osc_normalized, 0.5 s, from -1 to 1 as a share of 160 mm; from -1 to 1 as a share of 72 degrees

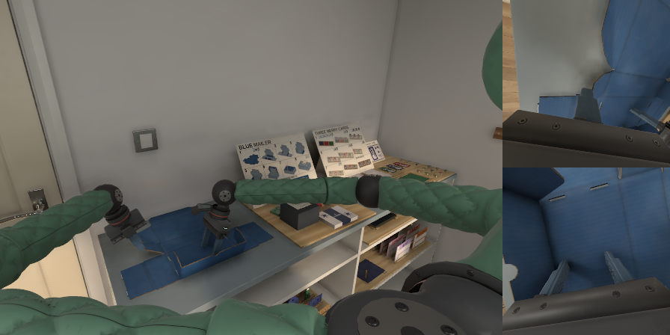R 781 219 17, -6 34 -94, 98 17 0, 67. L 856 434 47, 6 -33 -94, 16 -93 33, 0. Base. Camera 4 413 604, 85 -39 -34, -42 -91 -1

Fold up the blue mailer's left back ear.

[0.002, -0.004, -0.001, 0.000, 0.000, 0.000, -0.22, 0.049, -0.230, 0.113, 0.127, 0.027, 0.000, 1.00, 0.000, 0.000, 0.000]
